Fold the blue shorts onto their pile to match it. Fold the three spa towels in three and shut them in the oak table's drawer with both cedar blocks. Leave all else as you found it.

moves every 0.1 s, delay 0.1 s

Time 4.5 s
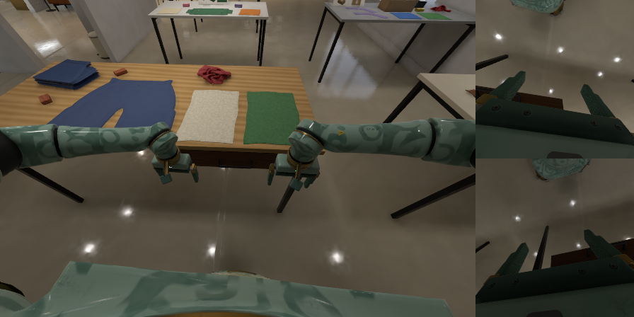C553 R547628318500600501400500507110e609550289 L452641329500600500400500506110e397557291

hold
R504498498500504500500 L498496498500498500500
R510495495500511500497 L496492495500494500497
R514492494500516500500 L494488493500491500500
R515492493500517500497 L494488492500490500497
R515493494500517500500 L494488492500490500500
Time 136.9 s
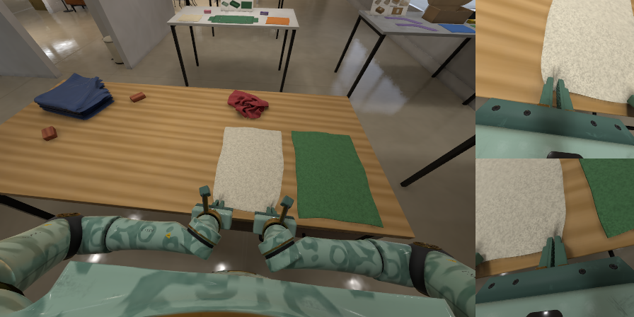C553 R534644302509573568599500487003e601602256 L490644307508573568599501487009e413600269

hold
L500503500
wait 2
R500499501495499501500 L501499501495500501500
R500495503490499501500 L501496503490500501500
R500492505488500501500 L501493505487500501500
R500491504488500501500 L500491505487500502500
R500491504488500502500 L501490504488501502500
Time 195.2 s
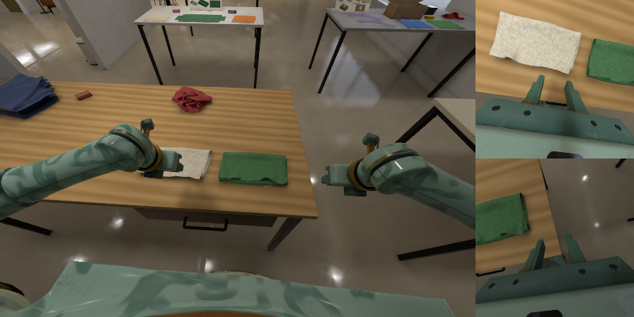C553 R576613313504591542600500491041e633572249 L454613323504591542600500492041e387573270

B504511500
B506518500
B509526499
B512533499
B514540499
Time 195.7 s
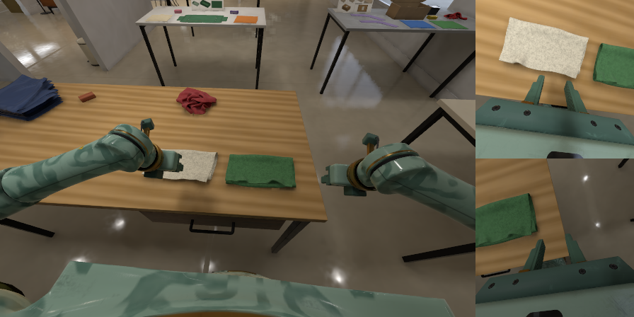C553 R576613313504591542600500491041e633572249 L454613323503591542600500492041e387573271

B516546499
B518552499
B519556499
B521561499
B522564498
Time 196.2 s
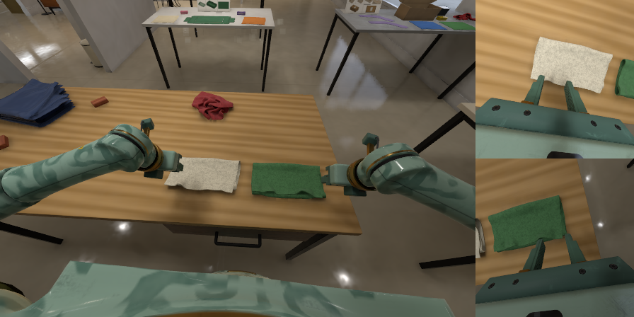C553 R576613313504591542600500491041e636572248 L454613323503591542600500492041e390573269

B523566498
B523567499
B523568499
B523568498
B523567498
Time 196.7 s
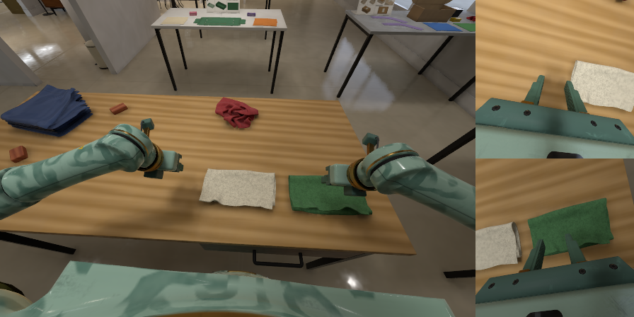C553 R576613313504591542600500491041e633572249 L454613323503591542600500492041e387573271

B522564499
B522562499
B520557499
B518553499
B516548499
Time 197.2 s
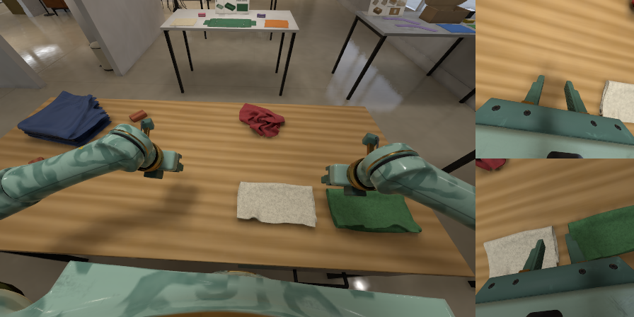C553 R576613313504591542600500491041e634572249 L454613323504591542600500492041e387573270

B514541499
B512534499
B510528499
B507520500
B504512500
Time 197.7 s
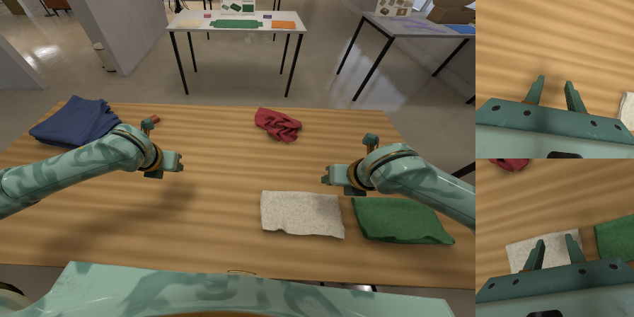C553 R576613313504591542600500491041e635572248 L454613323504591542600500492041e388573270

hold
hold
hold
hold
R499500503
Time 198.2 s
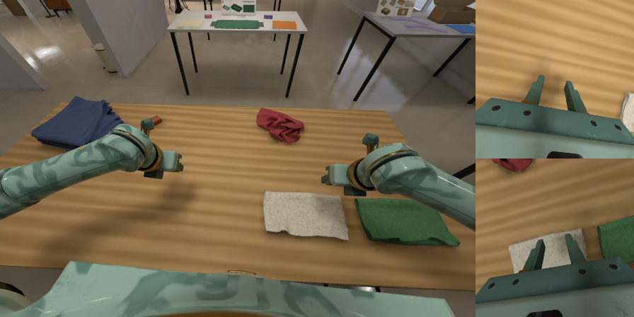C553 R576613313504591542600500491041e633572249 L454613323503591542600500492041e387573270

R500501519502498500500
R501503537504496500500
R501504547504496500500
R500504548504496500500
R500503547505496500500
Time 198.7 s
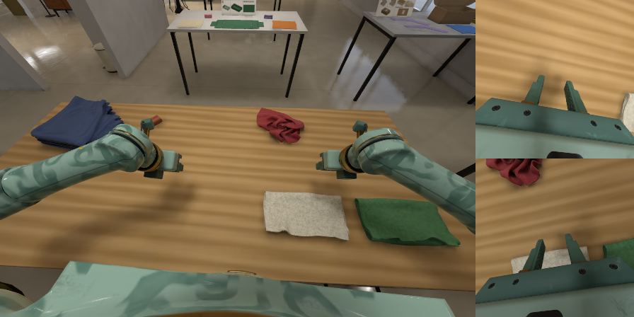C553 R576615328502589546600500496041e629575254 L454613323503591542600500492041e387573270

R500503547506495500500
R500503547505495500500
R500504547505496500500
R500505545506496500500
R500506541506495500500
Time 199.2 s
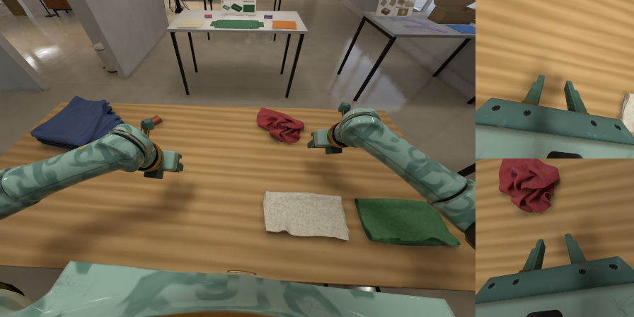C553 R576617356497585553600500505041e618579267 L454613323503591542600500492041e387573270

R500509535504496500500
R500511529504497500500
R499514523504498500500
R499515520503498500500
R499515520503498500500
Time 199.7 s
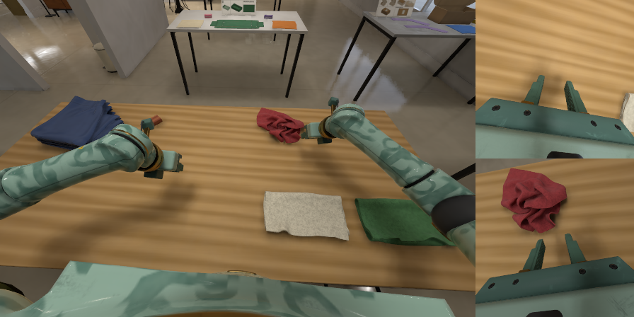C553 R575624371494582558599500510041e610581274 L454613323503591542600500492041e387573270

R499515520503498500500
R498516519503498500500
R498515517503498500500
R499509511502498500500
hold
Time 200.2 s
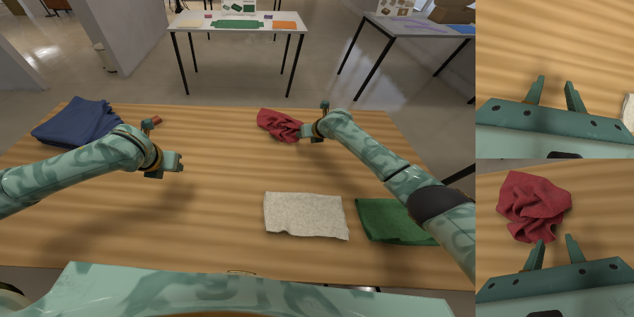C553 R575632380492579560599500514041e603582279 L454613323503591542600500492041e387573270

hold
hold
R500506502
R500512505
R499514506
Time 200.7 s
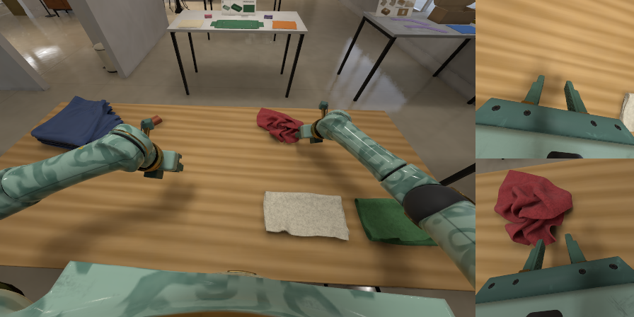C553 R575635382491579561599500515041e601582280 L454613323503591542600500492041e387573270

R500513506501501501500
R500514505
R500513505
R500508503
hold
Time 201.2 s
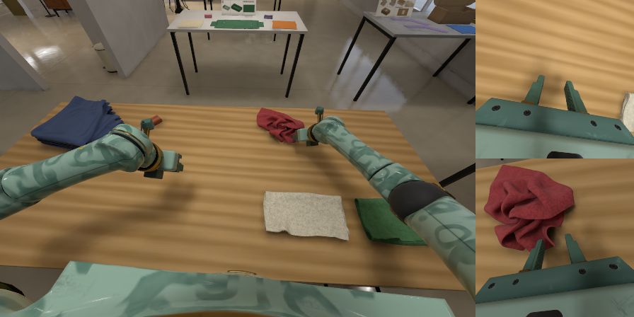C553 R575641385491579561599500514041e596583282 L454613323503591542600500492041e387573270

hold
R500499499500500500479
hold
hold
hold
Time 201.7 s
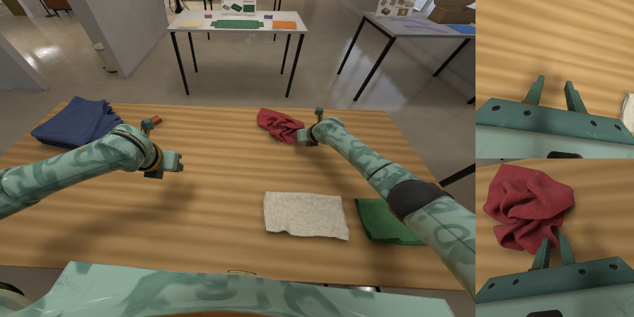C553 R575641384491579561599500514020e596583282 L454613323504591542600500492041e387573270

R500499500500500500490
hold
R500500500500500500497
hold
R500499499500500500506
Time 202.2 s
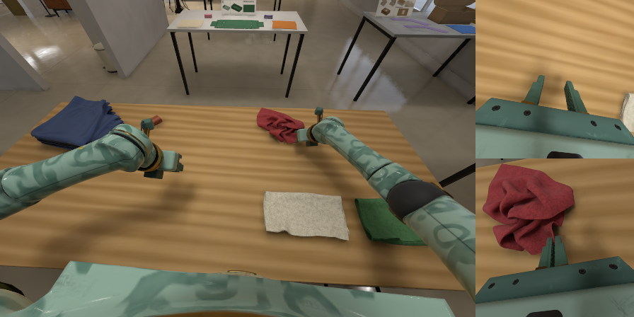C553 R575642385491579561599500514003e596583282 L454613323504591542600500492041e387573270

hold
hold
R500500500500500500497
hold
R499499500500500500505
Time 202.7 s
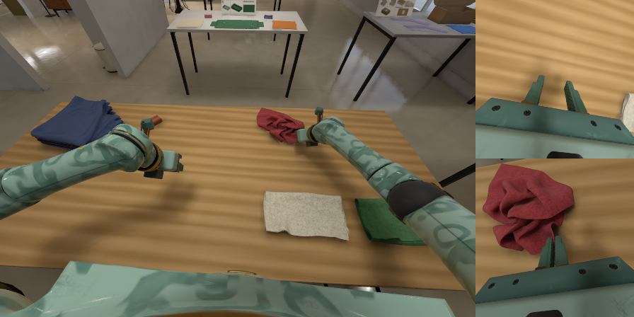C553 R575642384491579561599500514003e596583282 L454613323504591542600500492041e387573270

hold
hold
R500500499500500500495
hold
hold
hold
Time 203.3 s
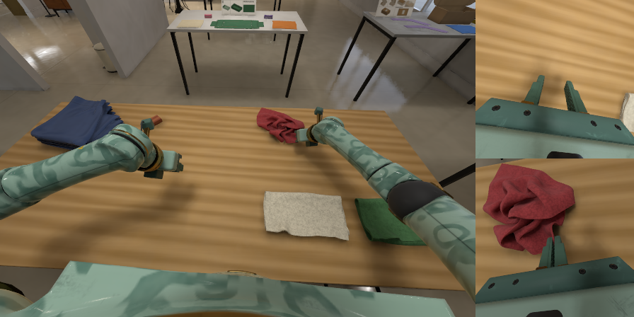C553 R574642384491579561599500514003e596583282 L454613323504591542600500492041e387573270

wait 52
R499485500501500500500
R497471501502500500500
R496465501502501500500
R496466500
R496465501502501500500e506495500
